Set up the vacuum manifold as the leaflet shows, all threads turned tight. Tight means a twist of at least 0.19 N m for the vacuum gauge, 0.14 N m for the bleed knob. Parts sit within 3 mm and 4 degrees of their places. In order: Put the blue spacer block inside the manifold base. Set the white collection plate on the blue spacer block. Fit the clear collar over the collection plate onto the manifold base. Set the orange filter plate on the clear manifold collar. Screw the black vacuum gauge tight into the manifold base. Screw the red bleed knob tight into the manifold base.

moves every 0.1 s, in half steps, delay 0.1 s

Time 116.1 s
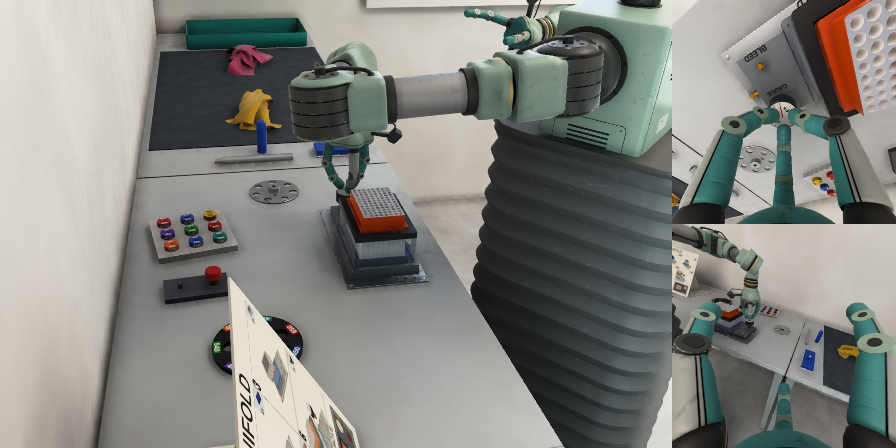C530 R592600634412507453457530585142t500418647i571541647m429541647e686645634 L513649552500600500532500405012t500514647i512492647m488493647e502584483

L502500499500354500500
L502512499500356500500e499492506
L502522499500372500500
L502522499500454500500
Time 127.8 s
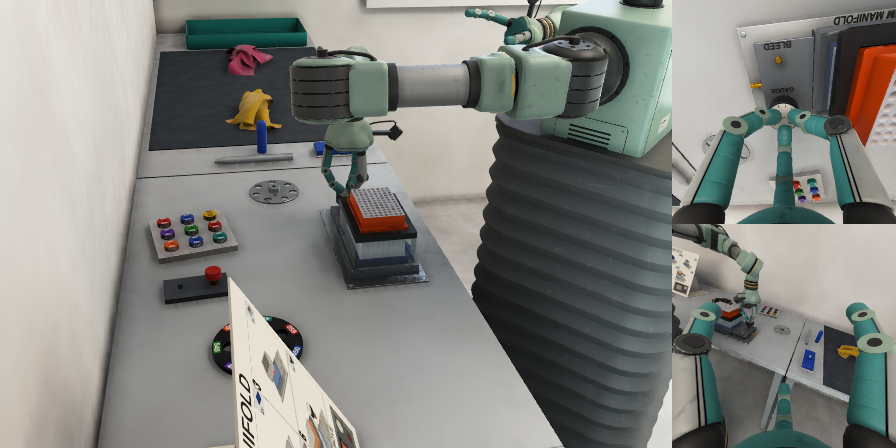C530 R592600634412507453457530585142t500418647i571541647m429541647e685645634 L514651552500600501548501413010t500513646i511494646m487494646e502578484

L501516496498640500500m501499501
L501516496498640500500i502498501
L503516497500640500500i503498501m501499501
L503516495500640500500t500501501
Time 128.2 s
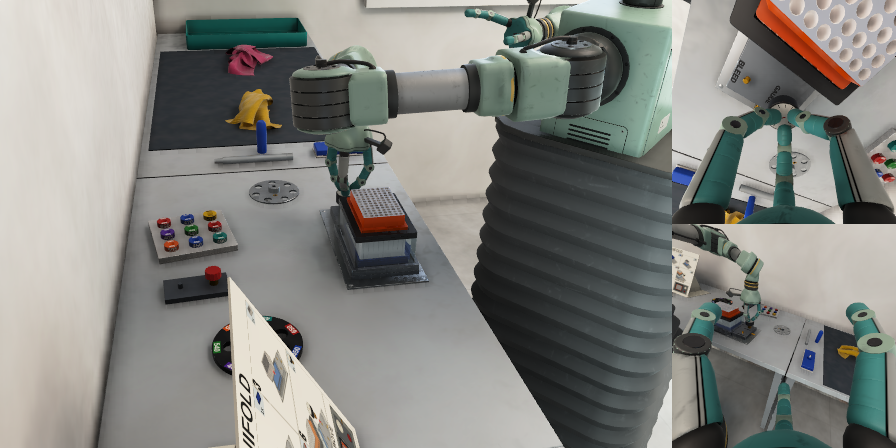C530 R592600634412507453457530585142t500418647i571541647m429541647e685645634 L513651552499600500467500406010t500513646i511494646m488494646e502582484

L503516495500640498500i503497501m501498501
L503516495499640498500t500501502i503497502
L503516495498640500500
L505516495498640500500e506542501
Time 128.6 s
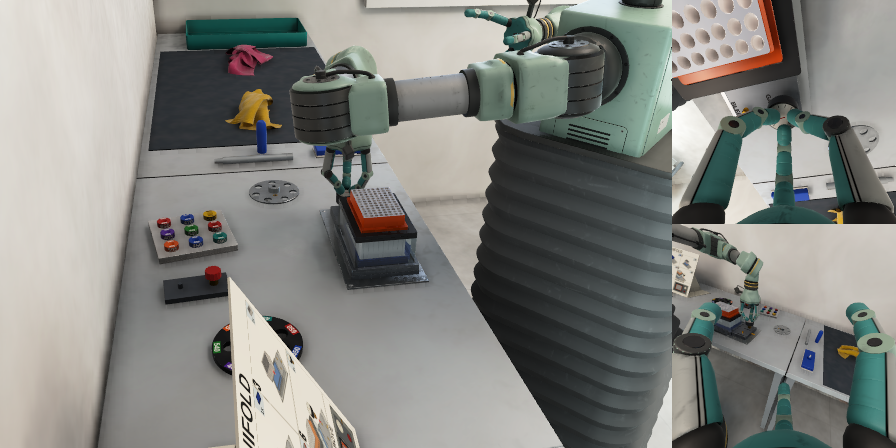C530 R592600634412507453457530585142t500418647i571541647m429541647e685645634 L513651552500600501407500462011t500512646i511492646m488494646e502585483

L503516495498642500500t500503502i503500502e506542500
L503516497498642500500t500504502
L501516496498640500500i505502502m500496502
L501516496498640500500t500505502
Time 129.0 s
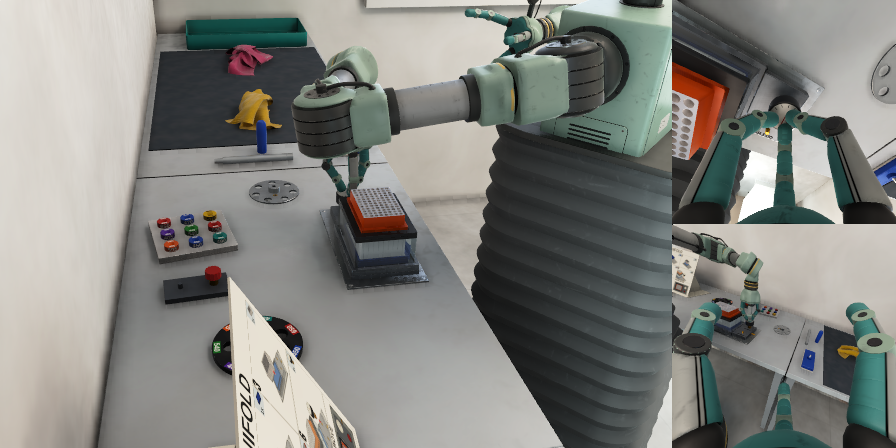C530 R592599634412507453457530585142t500418647i571541647m429541647e686645634 L514651552499600500410499545009t500511646i509489646m489495646e503590483

L501516494498640500500t500506502
L501518494498642500500t500506502i506503502m499494502
L502518492498640500500t500506502i507504502
L502516492498640500500i507504502m499492502
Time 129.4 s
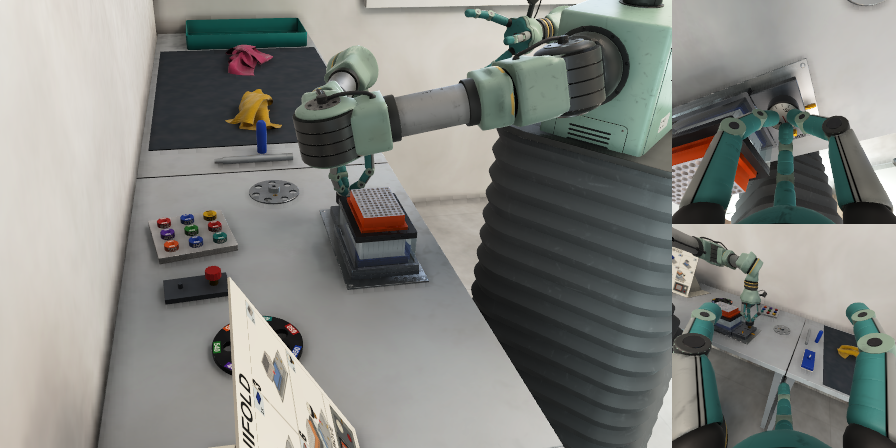C530 R592600634412507453457530585142t500418647i571541647m429541647e686645634 L514651553499600501474499597009t500513646i510491646m489496646e503594483

L502514492498640500500i507504502
L503512495499634498500t500505502m499491502
L503512495498594500500i505501502
L503512495498550500500m498493502
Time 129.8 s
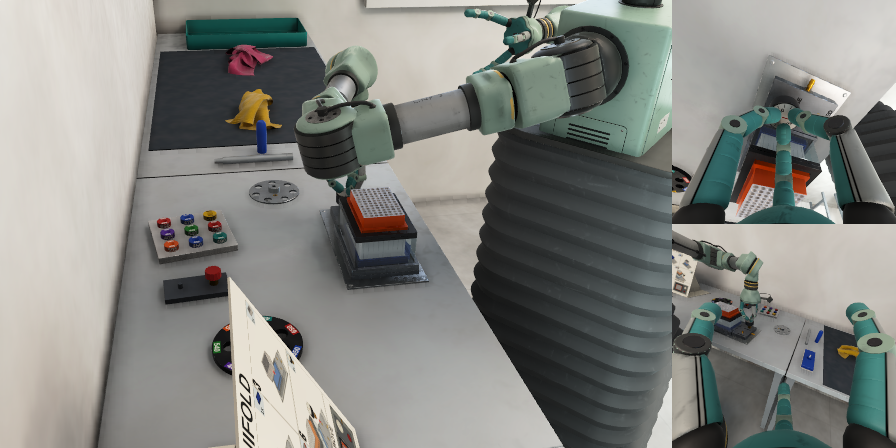C530 R592600634412507453457530585142t500418647i571541647m429541647e686645634 L513651553500600501552499585011t500514647i513495646m490493646e504598482

Lm497494502
Li504500502
Lt500503502m496495502
L503512495499498498500t500508502i508497502m492494502
L503502495499478498500t500518501i516491501m482489501
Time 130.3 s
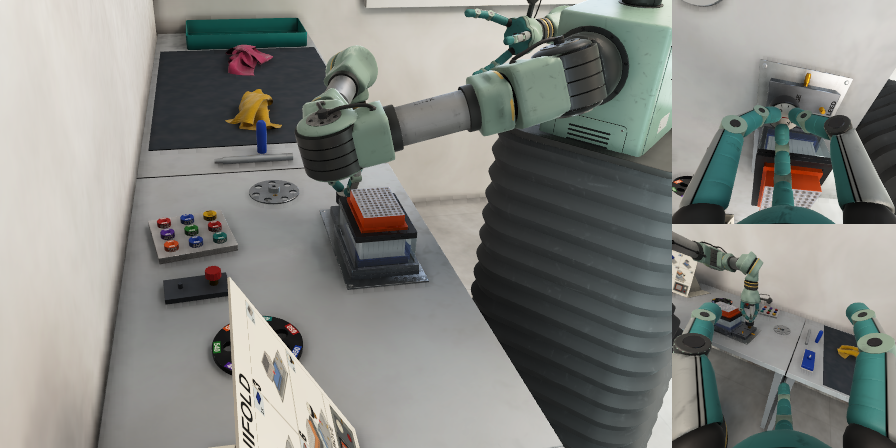C530 R592600634412507453457530585142t500418647i571541647m429541647e686645634 L513651552499600501562500578012t500515647i513495647m490491646e505599483

L503492495499454498500t500529500i526485500m473485500
L501482494500426500500t500529499i526483500m472485499
L501474496500406500500t500507499i515489499m488496499
L503478497500394500500t500495500i499499500m498502500
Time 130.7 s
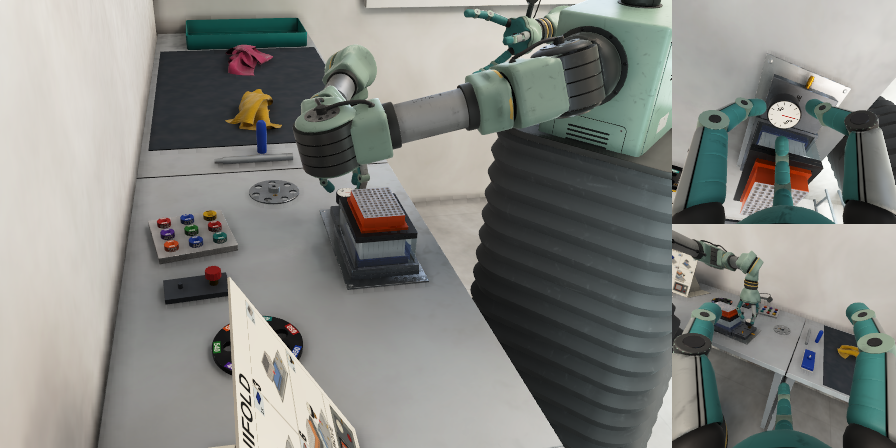C530 R592600634412507453457530585142t500418647i571541647m429541647e686645634 L513650552500600500542500591062t500541647i534483647m468478647e504597482

L502488499500390500500t500492500i492503500m506506500
L502496499500390500500
L500500498498396500500t500498500m504503500
L500510500493426496500
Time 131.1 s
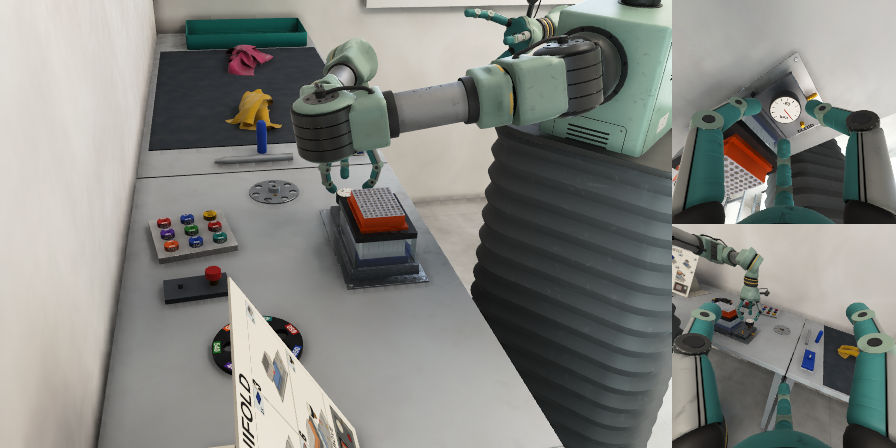C530 R592599634412507453457530585142t500418647i571541647m429541647e686645634 L514648552500600500477500597058t500536646i532482647m468481646e503591482

L500522500487464495500
L500534502485490492500
L500538500487500493500
L500532500491500494500
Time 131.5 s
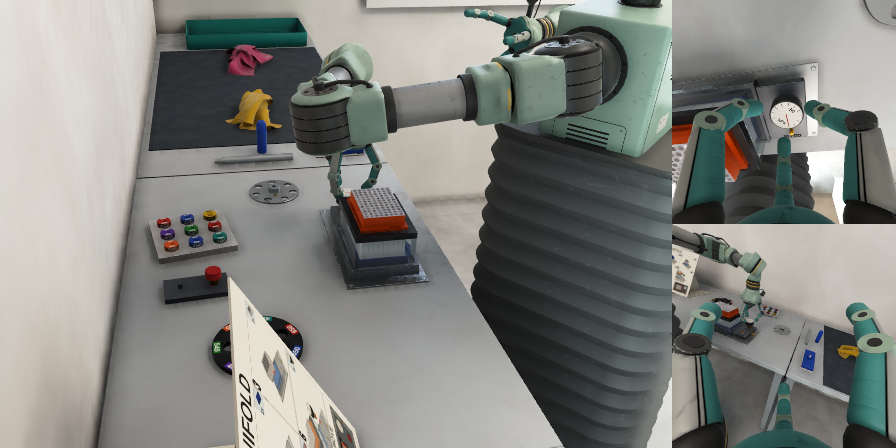C530 R592600634412507453457530585142t500418647i571541647m429541647e686645634 L513651552504600494447507584054t500535647i531482647m470483646e502590485

L502522499495500497500
L502510499
hold
hold
